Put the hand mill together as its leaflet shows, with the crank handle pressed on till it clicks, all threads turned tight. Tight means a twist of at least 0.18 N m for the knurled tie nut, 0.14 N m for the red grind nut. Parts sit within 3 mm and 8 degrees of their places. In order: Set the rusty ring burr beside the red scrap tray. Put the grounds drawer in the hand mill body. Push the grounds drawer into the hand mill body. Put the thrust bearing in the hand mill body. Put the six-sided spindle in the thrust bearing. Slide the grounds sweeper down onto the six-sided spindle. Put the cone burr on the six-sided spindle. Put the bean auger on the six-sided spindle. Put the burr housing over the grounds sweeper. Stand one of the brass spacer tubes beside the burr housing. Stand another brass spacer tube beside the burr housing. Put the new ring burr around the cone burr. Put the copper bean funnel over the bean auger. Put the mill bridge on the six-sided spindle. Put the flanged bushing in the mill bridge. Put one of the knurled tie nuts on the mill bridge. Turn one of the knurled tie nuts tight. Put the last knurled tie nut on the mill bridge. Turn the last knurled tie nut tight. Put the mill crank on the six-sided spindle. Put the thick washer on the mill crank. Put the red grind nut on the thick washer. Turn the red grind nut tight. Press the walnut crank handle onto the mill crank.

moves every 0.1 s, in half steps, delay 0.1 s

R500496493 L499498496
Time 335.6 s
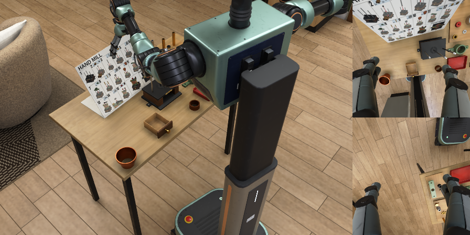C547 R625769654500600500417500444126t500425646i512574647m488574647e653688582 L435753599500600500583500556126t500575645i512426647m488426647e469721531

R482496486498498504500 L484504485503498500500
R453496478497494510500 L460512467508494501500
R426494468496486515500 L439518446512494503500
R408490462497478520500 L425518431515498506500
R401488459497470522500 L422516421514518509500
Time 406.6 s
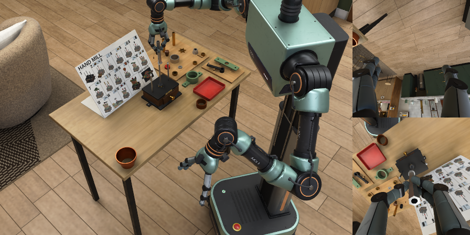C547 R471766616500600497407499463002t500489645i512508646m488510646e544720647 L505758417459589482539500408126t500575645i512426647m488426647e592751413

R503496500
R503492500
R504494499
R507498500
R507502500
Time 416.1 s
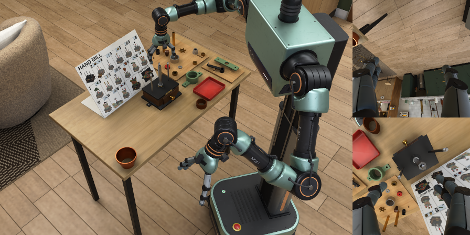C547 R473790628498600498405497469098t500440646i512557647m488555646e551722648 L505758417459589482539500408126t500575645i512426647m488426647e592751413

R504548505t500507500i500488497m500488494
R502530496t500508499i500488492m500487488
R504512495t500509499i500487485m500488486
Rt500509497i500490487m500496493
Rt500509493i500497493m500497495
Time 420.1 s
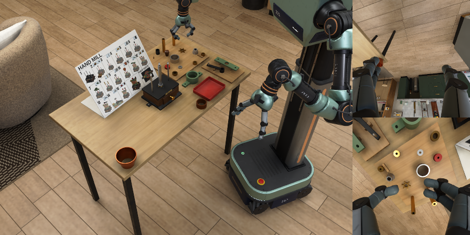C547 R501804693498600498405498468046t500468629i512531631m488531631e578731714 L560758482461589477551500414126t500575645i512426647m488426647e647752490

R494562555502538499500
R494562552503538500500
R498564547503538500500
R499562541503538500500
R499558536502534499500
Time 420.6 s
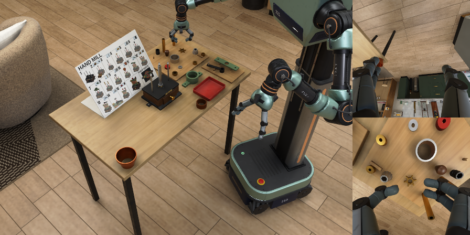C547 R499821707500600499400500502046t500468629i512531631m488531631e576739706 L560758483461589477551500414126t500575645i512426647m488426647e647752490

R499550526500530500500
R499538516501522502500
R502526509503516500500
R502512503
R503502500501504502500
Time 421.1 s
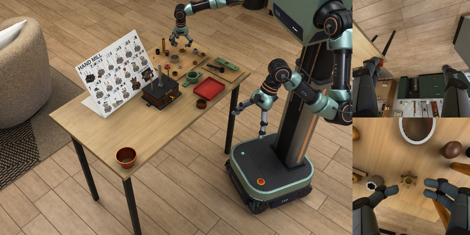C547 R499834713500600500404500526046t500468629i512531631m488531631e570744698 L560758483461589477551500414126t500575645i512426647m488426647e647752490

hold
R503496500500500500500
hold
R502498499
R502500499
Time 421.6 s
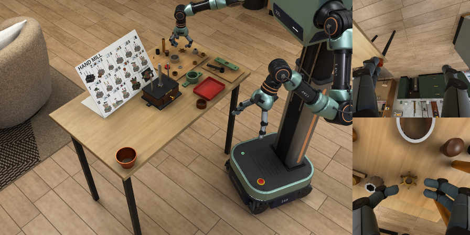C547 R499834713500600500404500528046t500468629i512531631m488531631e570744698 L560758483461589477551500414126t500575645i512426647m488426647e648752490

R504506499500506500500
R506514501500512500500
R506518501500514500500
R503520500501514502500
R503522500501510502500
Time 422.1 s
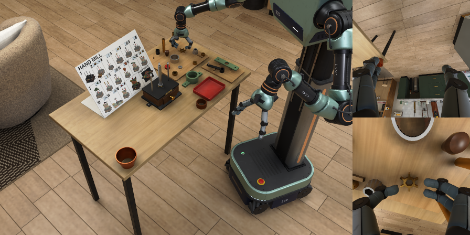C547 R499837713500600500406500534046t500468629i512531631m488531631e569745696 L560758483461589477551500414126t500575645i512426647m488426647e647752490

R503522500
R502518499
R503512498
R503504500500500500500
hold
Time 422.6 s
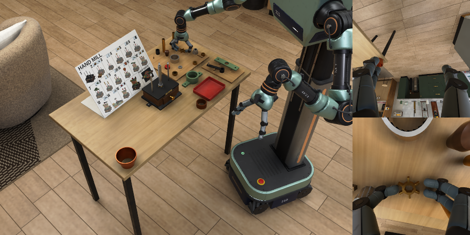C547 R499843713500600500408500539046t500468629i512531630m488531630e566746692 L560758482461589477551500414126t500575645i512426647m488426647e647752490

R504502499
Rt500506500i500496500m500496500
hold
Rt500506500i500495500m500495500
Ri500496500m500496500
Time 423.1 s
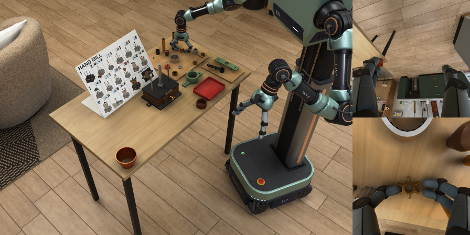C547 R499843713499600500408499539042t500470629i512530630m488529630e566745692 L560758482461589477551500414126t500575645i512426647m488426647e647752490

Ri500496501m500496501
Rt500502501i500496501m500496501
Ri500496501m500496501
Rt500498500i500495500m500495500
Rt500499500i500499500m500499500
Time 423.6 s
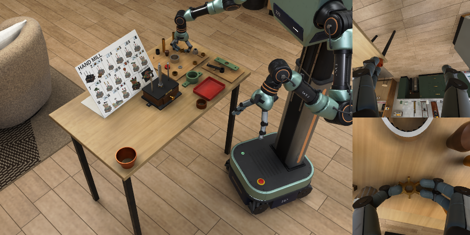C547 R499843713500600500408500539032t500475629i512524630m488524630e566745692 L560758482461589477551500414126t500575645i512426647m488426647e647752490

Rt500502499i500499499m500499499
hold
R503494500t500504499i500498500m500498500
R503486500
R501480502
R503480500
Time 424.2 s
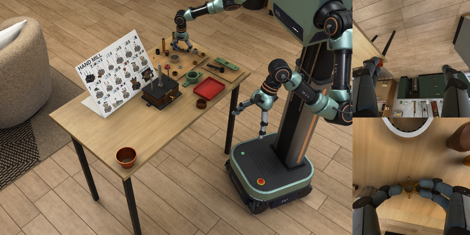C547 R499842713500600500408500539030t500475629i512522631m488522631e566745693 L560758482461589477551500414126t500575645i512426647m488426647e647752490

R504480499
R504482499
R502488499
R502494499
hold
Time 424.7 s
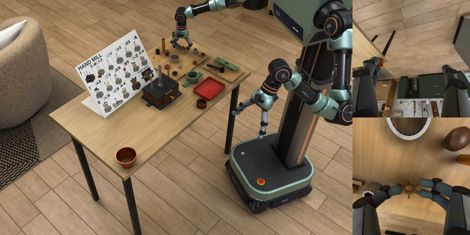C547 R499838713500600500408500539030t500475629i512522631m488522631e569745696 L560758483461589477551500414126t500575645i512426647m488426647e647752490

hold
R493478478500494500500
R485458454500490500500
R478446431500486500500
R474442419500482500500
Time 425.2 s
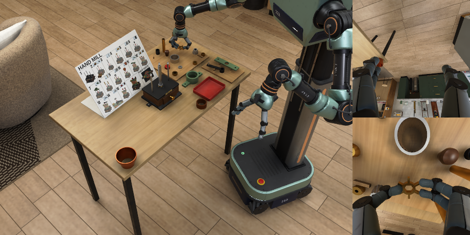C547 R497832707500600500406500534030t500475629i512522631m488522631e570745697 L560758483461589477551500414126t500575645i512426647m488426647e647752490

R472442413498480501500
R471442412498482501500
R472442413499482498500
R472444413499482498500
R471444412500482500500
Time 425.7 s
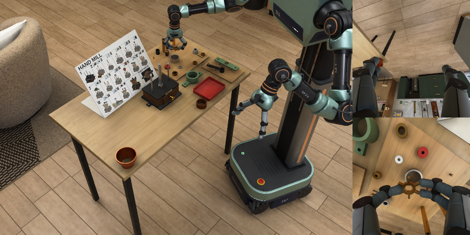C547 R489817684500600500401500517030t500475629i512522631m488522631e568747692 L560758482461589477551500414126t500575645i512426647m488426647e647752490

R470442410500480500500
R470442410500480500500
R471444412500482500500
R470444410498482501500
R469444413498482501500
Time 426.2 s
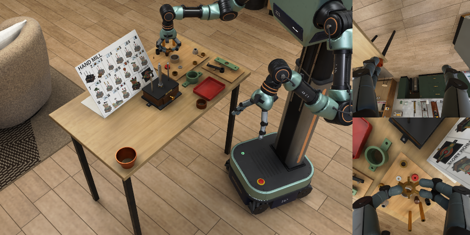C547 R480803660500600500400500500030t500475629i512522631m488522631e560750677 L560758482461589477551500414126t500575645i512426647m488426647e648752490

R470446415499480498500
R468446411499480498500
R468448409500480500500
R470452407498478501500t500502500i500498499m500497499
R480462404498476501500
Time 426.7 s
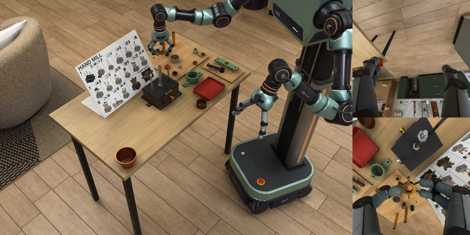C547 R471789636500600499402500481030t500475629i512522631m488522631e549746656 L560758482461589477551500414126t500575645i512426647m488426647e648751490

R490470404498474501500
R499482423498474501500
R501492449498474501500
R502500473500478500500
R503504490500484500500
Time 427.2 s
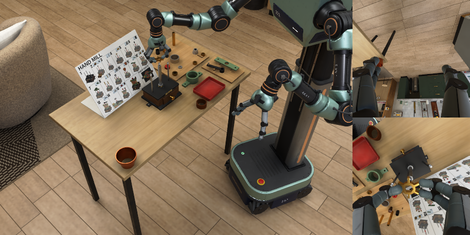C547 R469784615500600498409499458030t500475630i512522630m488522631e544741640 L560758482461589477551500414126t500575645i512426647m488426647e648751490

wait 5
R502498503
hold
R502498503
hold
hold
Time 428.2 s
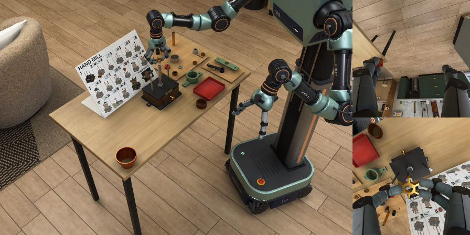C547 R469785615501600498411500454030t500475630i512522630m488522631e544740639 L560758482461589477551500414126t500575645i512426647m488426647e648751490

R501506502500492500500
R501514502502486499500
R501518502504484499500
R501518502503484500500
R501516502502486499500
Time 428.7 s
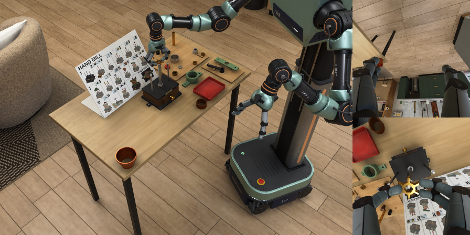C547 R469788615501600500416501446030t500475630i512522630m488522631e544740638 L560758482461589477551500414126t500575645i512426647m488426647e648751490

R502512503502488499500
R501508502
R503506500
R503506500
R501506502
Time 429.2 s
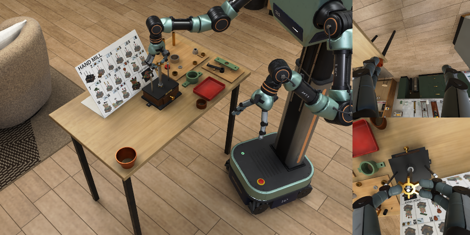C547 R469792615502600501420502440030t500475630i512522630m488522631e544740638 L560758482461589477551500414126t500575645i512426647m488426647e648751490

hold
hold
hold
Rt500501500i500499500m500499500
Rt500500499i500499500m500499500
